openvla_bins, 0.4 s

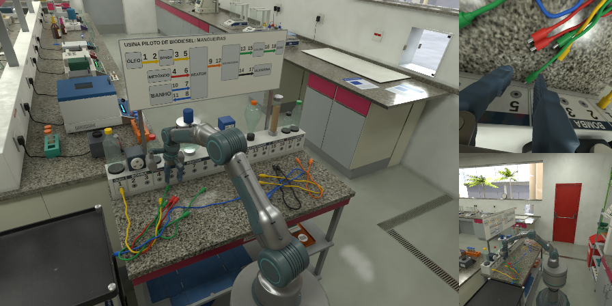R -289 127 1388, -18 82 55, -89 10 -44, 42. Base. Camera 962, 4 -83 -55

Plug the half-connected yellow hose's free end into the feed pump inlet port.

120 142 122 125 162 152 77 128 128 128
